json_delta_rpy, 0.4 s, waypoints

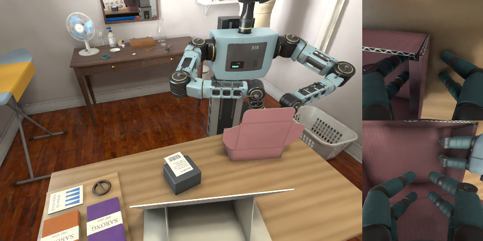R 423 -11 901, 0 23 -97, 0 97 23, 18, tips 19 -17 131, 19 17 131, -19 17 131, -19 -17 131. L 380 97 799, 0 -15 -99, -4 99 -15, 47, tips 19 34 130, 19 -29 131, -19 -29 131, -19 35 130. Base. Camera 1134 -413 1520, -80 6 -60, 9 100 -2

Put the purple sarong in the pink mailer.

{"right": {"position": {"x": -8.1, "y": -103.8, "z": 3.2}, "rotation": {"roll": -12.4, "pitch": 0.1, "yaw": 0.0}, "grip": 0.46, "thumb": {"thumb_x": 0.0, "thumb_y": -20.0, "thumb_z": 0.2}, "index": {"index_x": 0.0, "index_y": 20.3, "index_z": 0.3}, "middle": {"middle_x": 0.0, "middle_y": 20.2, "middle_z": 0.3}, "ring": {"ring_x": 0.0, "ring_y": -19.9, "ring_z": 0.3}}, "left": {"position": {"x": -0.1, "y": 1.6, "z": 53.9}, "rotation": {"roll": 5.4, "pitch": 0.3, "yaw": -1.6}, "grip": 0.37, "thumb": {"thumb_x": 0.0, "thumb_y": -3.0, "thumb_z": 0.8}, "index": {"index_x": 0.0, "index_y": -1.8, "index_z": 0.5}, "middle": {"middle_x": 0.0, "middle_y": -2.0, "middle_z": 0.3}, "ring": {"ring_x": 0.0, "ring_y": -3.6, "ring_z": 0.8}}, "base": {"forward": 0.0, "left": 0.1, "turn_left": 0.0}}
